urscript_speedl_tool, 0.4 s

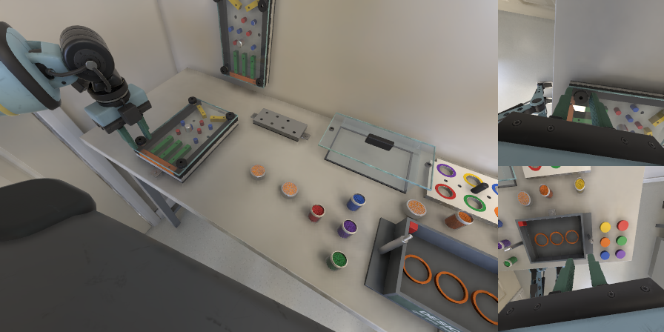R 428 246 -11, 0 100 0, 91 0 -40, 26. L -278 375 364, 0 100 0, 58 0 81, 33. Base. Camera 428, 0 80 60, 100 0 0

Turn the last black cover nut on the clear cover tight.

speedl(in_tool([0.000, 0.000, 0.000, 0.00, 0.00, 0.00]), a=5) # right
rq_move(195) # right
speedl(in_tool([0.000, -0.001, -0.001, 0.00, 0.00, -1.99]), a=5) # left
rq_move(180) # left
set_base([0.000, 0.000, 0.000])
